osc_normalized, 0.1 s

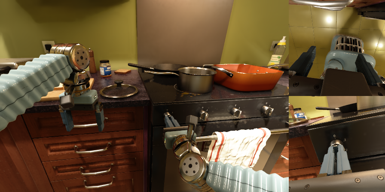R 502 -92 852, 99 15 0, 15 -99 0, 9. L 424 202 878, 0 0 -100, 0 -100 0, 94. Camera 65 1 1141, 92 1 -39, 1 -100 0

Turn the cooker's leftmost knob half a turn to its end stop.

[0.000, 0.000, 0.000, 0.008, -0.002, -0.011, 0.32, 0.000, 0.000, 0.000, 0.000, 0.000, 0.000, -1.00]
